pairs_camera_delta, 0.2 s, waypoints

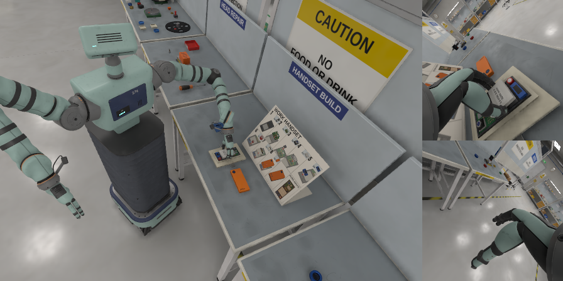R -500 236 849, -8 65 75, 74 55 -40, 81, tips 13 -10 103, 18 89 104, 3 90 105. L 80 68 1281, -15 67 73, -38 -72 58, 47, tips 13 -9 104, 18 -68 106, 4 -68 105. Base. Camera 1041, 8 -65 -75

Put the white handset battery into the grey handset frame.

R: position x=+0 y=+0 z=+0 rotation rx=+0.1 ry=+0.0 rz=+0.0 | L: position x=-3 y=+0 z=+3 rotation rx=-0.6 ry=+0.2 rz=-0.2 grip=-15 thumb thumb_x=+1 thumb_y=-8 thumb_z=+0 index index_x=+0 index_y=+4 index_z=-1 middle middle_x=+0 middle_y=+4 middle_z=-1 | base forward=+0 left=+0 turn_left=+0.0
